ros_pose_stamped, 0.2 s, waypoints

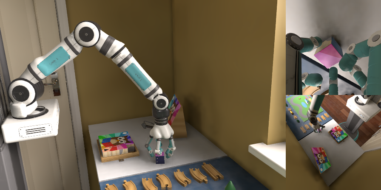R 603 -134 41, 0 0 -100, 96 -29 0, 50, tips 0 -46 147, 26 -8 108, 16 21 147, -15 22 146, -25 -8 108. Base. Camera 258 -1185 631, 24 93 -27, 96 -26 -6
pose: {position: {x: 0.6032, y: -0.1343, z: 0.0408}, orientation: {x: -0.804, y: -0.594, z: 0.002, w: 0.001}}
gripper: {position: 0.0500}
thumb: {thumb_x: 0.0000, thumb_y: -0.0464, thumb_z: 0.1469}
index: {index_x: 0.0259, index_y: -0.0082, index_z: 0.1083}
middle: {middle_x: 0.0157, middle_y: 0.0209, middle_z: 0.1469}
ring: {ring_x: -0.0155, ring_y: 0.0215, ring_z: 0.1464}
little: {little_x: -0.0254, little_y: -0.0082, little_z: 0.1083}
base: {forward: 0.0000, left: 0.0000, turn_left: 0.000}

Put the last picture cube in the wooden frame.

pose: {position: {x: 0.6032, y: -0.1347, z: 0.0409}, orientation: {x: -0.804, y: -0.594, z: 0.002, w: 0.000}}
gripper: {position: 0.0479}
thumb: {thumb_x: 0.0000, thumb_y: -0.0404, thumb_z: 0.1469}
index: {index_x: 0.0260, index_y: -0.0082, index_z: 0.1083}
middle: {middle_x: 0.0143, middle_y: 0.0194, middle_z: 0.1469}
ring: {ring_x: -0.0151, ring_y: 0.0209, ring_z: 0.1464}
little: {little_x: -0.0255, little_y: -0.0082, little_z: 0.1082}
base: {forward: -0.0001, left: -0.0002, turn_left: 0.000}
